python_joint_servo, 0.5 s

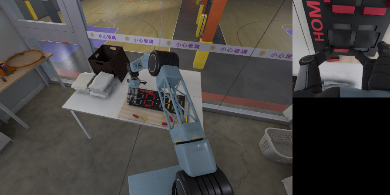R joints 1 67 16 64 -19 51 -137, 907 112 44, 0 0 -100, -91 43 0, 49, tips 0 -37 176, 30 111 167, 0 35 178, -30 115 165. Torso joints 423. Camera 19 188 929, 67 -13 -73, -19 -98 0
arm.servo_j([0.012, 1.164, 0.283, 1.124, -0.336, 0.894, -2.386])
arm.gripper.move(0.049)
arm.move_thumb(0.000, -0.037, 0.176)
arm.move_index(0.030, 0.111, 0.167)
arm.move_middle(0.000, 0.035, 0.178)
arm.move_ring(-0.030, 0.115, 0.165)
torso.move(0.423)

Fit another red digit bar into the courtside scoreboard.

arm.servo_j([0.013, 1.162, 0.283, 1.124, -0.335, 0.895, -2.386])
arm.gripper.move(0.054)
arm.move_thumb(0.000, -0.039, 0.176)
arm.move_index(0.030, 0.121, 0.160)
arm.move_middle(0.000, 0.037, 0.178)
arm.move_ring(-0.030, 0.123, 0.159)
